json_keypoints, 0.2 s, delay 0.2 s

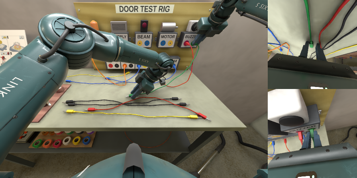R 668 -349 213, 56 1 -83, 1 -100 -1, 11. L 451 3 16, -1 58 -82, -100 -2 0, 24. Base. Head 0 40. Camera 110 0 336, 77 0 -64, 0 -100 0
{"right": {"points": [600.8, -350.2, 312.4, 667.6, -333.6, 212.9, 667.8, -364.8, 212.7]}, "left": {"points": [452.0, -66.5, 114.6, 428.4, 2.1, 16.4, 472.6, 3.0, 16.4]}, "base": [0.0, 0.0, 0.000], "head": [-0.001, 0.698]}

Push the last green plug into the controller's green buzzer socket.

{"right": {"points": [609.3, -350.2, 303.7, 682.1, -339.1, 208.4, 682.2, -359.3, 208.3]}, "left": {"points": [455.0, -66.8, 112.6, 442.5, 2.1, 14.6, 462.8, 2.5, 14.4]}, "base": [-0.1, 0.0, 0.000], "head": [-0.003, 0.697]}
